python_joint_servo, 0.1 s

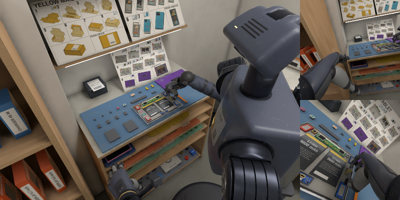R joints -26 26 28 134 13 -85 37, 334 -449 33, 0 0 -100, 75 -67 0, 7, tips 18 31 107, 18 61 108, 7 45 63, -10 42 56, -22 42 51. L joints -4 33 5 134 71 -71 5, 391 145 145, -4 -56 -83, -84 46 -27, 96, tips 15 12 123, 21 -106 124, 4 -106 125, -13 -107 122, -28 -104 102. Torso joints 687. Camera 219 468 817, 20 -73 -66, -97 -23 -4
right.servo_j([-0.457, 0.446, 0.487, 2.334, 0.233, -1.483, 0.649])
right.gripper.move(0.007)
right.move_thumb(0.018, 0.031, 0.107)
right.move_index(0.018, 0.061, 0.108)
right.move_middle(0.007, 0.045, 0.063)
right.move_ring(-0.010, 0.042, 0.056)
right.move_little(-0.022, 0.042, 0.051)
left.servo_j([-0.074, 0.569, 0.080, 2.340, 1.240, -1.244, 0.094])
left.gripper.move(0.096)
left.move_thumb(0.015, 0.012, 0.123)
left.move_index(0.021, -0.106, 0.124)
left.move_middle(0.004, -0.106, 0.125)
left.move_ring(-0.013, -0.107, 0.122)
left.move_little(-0.028, -0.104, 0.102)
torso.move(0.687)

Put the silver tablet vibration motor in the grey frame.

right.servo_j([-0.455, 0.440, 0.482, 2.330, 0.222, -1.482, 0.655])
right.gripper.move(0.000)
right.move_thumb(0.018, 0.036, 0.104)
right.move_index(0.019, 0.055, 0.106)
right.move_ring(-0.010, 0.041, 0.057)
right.move_little(-0.021, 0.042, 0.051)
